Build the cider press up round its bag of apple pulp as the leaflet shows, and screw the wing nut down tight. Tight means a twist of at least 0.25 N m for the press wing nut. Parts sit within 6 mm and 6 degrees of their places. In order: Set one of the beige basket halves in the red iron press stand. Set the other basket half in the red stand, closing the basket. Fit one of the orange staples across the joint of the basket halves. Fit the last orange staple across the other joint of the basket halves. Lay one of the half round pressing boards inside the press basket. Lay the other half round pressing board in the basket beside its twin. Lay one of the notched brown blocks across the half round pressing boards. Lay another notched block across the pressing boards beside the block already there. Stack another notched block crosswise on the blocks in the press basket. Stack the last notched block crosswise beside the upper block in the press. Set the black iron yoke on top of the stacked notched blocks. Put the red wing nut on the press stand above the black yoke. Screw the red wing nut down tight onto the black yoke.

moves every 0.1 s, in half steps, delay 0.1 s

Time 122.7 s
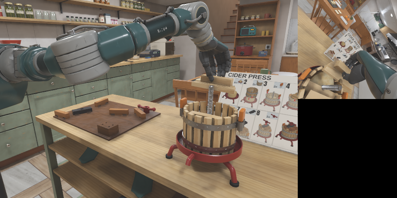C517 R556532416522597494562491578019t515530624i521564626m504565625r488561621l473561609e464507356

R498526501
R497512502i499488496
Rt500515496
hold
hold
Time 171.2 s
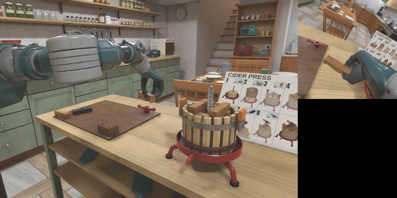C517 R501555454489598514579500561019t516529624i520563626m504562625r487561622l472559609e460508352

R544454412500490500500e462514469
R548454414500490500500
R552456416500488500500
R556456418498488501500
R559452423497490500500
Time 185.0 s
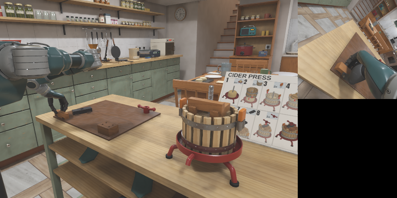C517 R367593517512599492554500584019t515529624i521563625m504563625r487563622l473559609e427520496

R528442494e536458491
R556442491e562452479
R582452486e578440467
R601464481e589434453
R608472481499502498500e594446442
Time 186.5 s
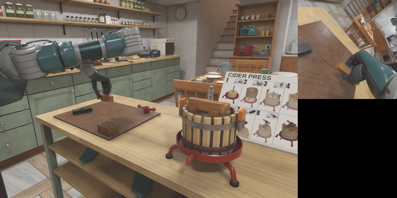C517 R438567506513599492556500583019t515529624i521563625m504563625r487562621l473559609e482500443

R602472473502504499500e526526378
R600472467e513528385
R598472464499502498500
R596472458
R593474455
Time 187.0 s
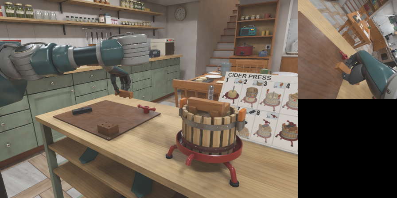C517 R465560498513599491557500582019t515529624i521563625m504563625r487562621l473559609e488506412

R590472450t500516496
R587472447500502497500
R585472441
R583474435499502498500
R580472430e471548432
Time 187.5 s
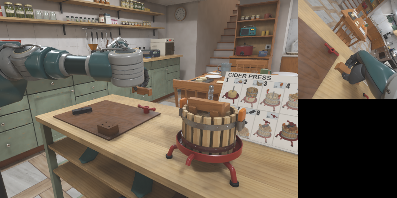C517 R489553484513599491558499581019t515529624i521563625m504563625r487562621l473559609e484517389

R577472427500502500500
R575472423
R574474419499502498500
R572472416e471534459
R572472416499502498500e475530466
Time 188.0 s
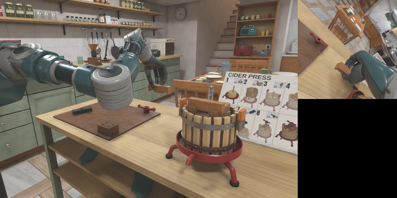C517 R509546465513599491559499580019t515529624i521563625m504563625r487562621l473559609e476528374

R572472416e479526476
R573474417499502498500e483518480
R573474417e488514487
R572472416499502498500e494508495
R572472416
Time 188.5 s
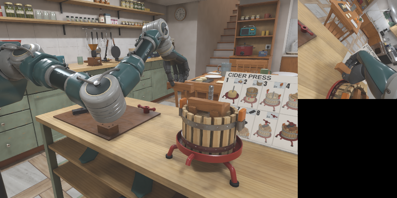C517 R529539443514599491560499580019t515529624i521563625m504563625r487562621l473559609e471534368

R573472417499502498500
R571474419499502498500
R568474421
R558484431499502498500e510494513
R546494448
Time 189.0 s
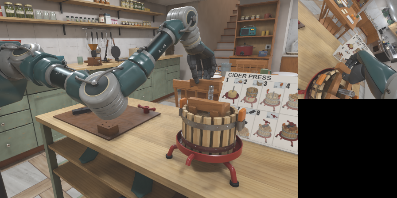C517 R548533422514599490561499579019t515529624i521563625m504563625r487562621l473559609e472532368

R527506470
R510510487
R500508497
hold
hold
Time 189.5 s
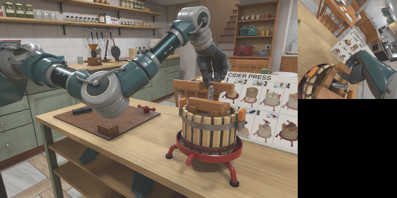C517 R553535416514598490562499579019t515529624i521563625m504563625r487562621l473559609e473532369

hold
hold
hold
R497498502
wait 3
R496504498
R494512495500498500500
R492520493501496502500
R492526493500494503500
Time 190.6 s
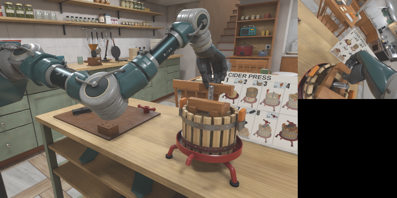C517 R553536416514599490561499579019t515529624i521563625m504563625r487562621l473559609e472532368

R494528495
R495526496
R497522500
R498520501
R498516501
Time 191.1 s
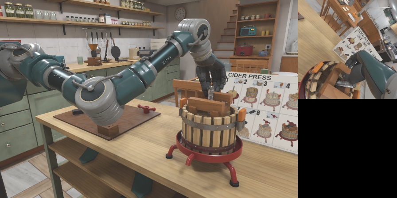C517 R552543415513599490559500580019t515529624i521563625m504563625r487562621l473559609e470535366

R496510501
R496504501
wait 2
Rt500508498i500495499m500497499r501500500
Rt501500500i500499500m500499500r500499500
Rt500499500i500501500m500501500r500501500l500501500
R498500501t500499500i500502500m500502500r500502500l500502500
Rt500499500i500502500m500503500r500503500l500503500
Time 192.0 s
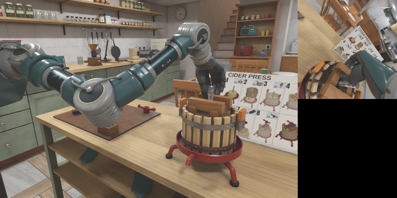C517 R552545415513599490559500580022t515527625i521565626m504564626r488563621l473560609e469536365

Rt500498500i500503500m500503500r500503500l500504500
Rt500496500i500504500m500504500r500505500l500508500
Rt500498500l500509500
Rr500503500
hold
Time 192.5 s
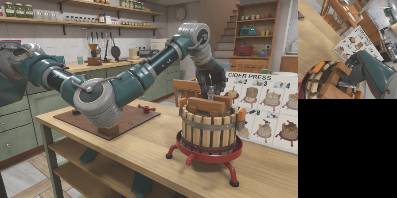C517 R552545415513599490559500580030t515524625i521569626m504569626r488569621l473570609e469536365

R497486500
R497464500
R490446507501498502500e518482517
R479436516501496502500e518486521
R463446528500492500500t500496500i500504500m500505500r500505500l500504500
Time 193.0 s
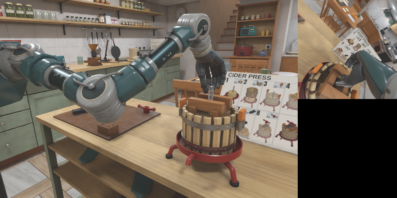C517 R551538415512599491559500581030t515524625i521570626m504569626r488569621l473572609e470533366

R443472541500488500500t500490500i500509500m500510500r500510500l500510500
R425500554501484502500t500489500i500511500m500511500r500511500l500511500
R413520561502482503500
R409528566502480503500e483526488
R408532567501480504500e486524491
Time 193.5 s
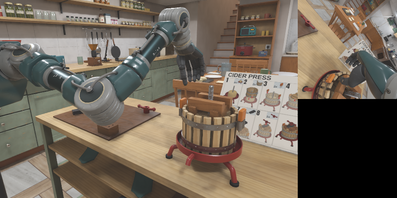C517 R534535427513599493548500588053t515513625i521581626m504581626r488581621l473583609e469535365

R408532567501480504500e487520492
R408532567502480503500e488516494
R408530567502480503500e491512494
R408530567502480503500e494510499
R408532567501480504500e500506503
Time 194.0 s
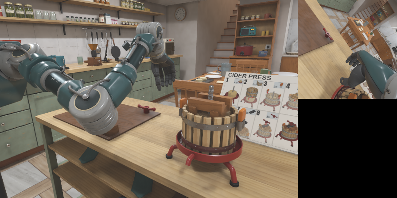C517 R511543444512599496532500595054t515512625i521581626m504581626r488581621l473583609e466540363

R408530567501480504500e504502505
R408530567502480503500e508494507
R408530567502480503500e512492513
R408530567502480503500e518488517
R409530569502480503500e524482525
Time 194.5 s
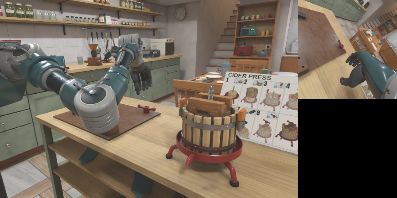C517 R487551462510600498514500599054t515512625i521581626m504581626r488581621l473584609e468539365

R409530566501480504500e528472531
R409530566500480503500e533468538
R409530566501480502500e537460545
R408530567502480503500e539454555
R408530567501482504500
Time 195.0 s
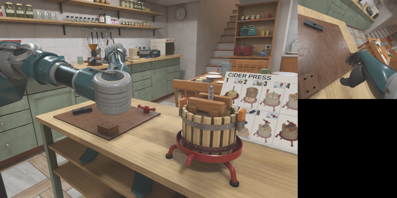C517 R464560479508600500497500600054t515512625i521581626m504581626r488581621l473584609e476531374

R411530567500482503500
R411530567501480502500
R409530566502480503500
R408530567502480503500e522446619
R408530567500480503500e510456630
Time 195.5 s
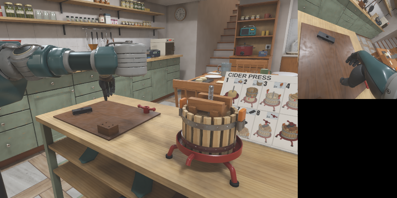C517 R441568496505600501479500598054t515512625i521581626m504581626r488581621l473584609e486513398

R406530568500480503500e498466637
R409528569501482502500e490470630
R408530567502482503500e480482626
R409530566501480504500e468492624
R409530566500480503500e460500620
